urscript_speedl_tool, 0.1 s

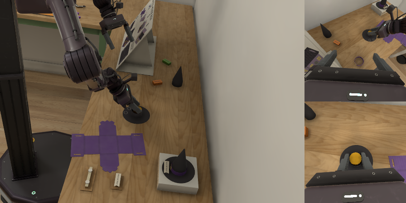R 60 922 1085, 65 75 13, 20 0 -98, 36. L -36 761 1331, 51 71 -49, -69 0 -73, 110. Base. Camera 965, 8 63 77, 99 -13 0

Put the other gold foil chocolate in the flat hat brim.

speedl(in_tool([-0.006, -0.001, 0.006, 0.02, -0.02, 0.02]), a=5) # right
rq_move(146) # right
speedl(in_tool([0.000, 0.000, 0.000, 0.00, 0.00, 0.00]), a=5) # left
rq_move(0) # left
set_base([0.000, 0.000, 0.00])
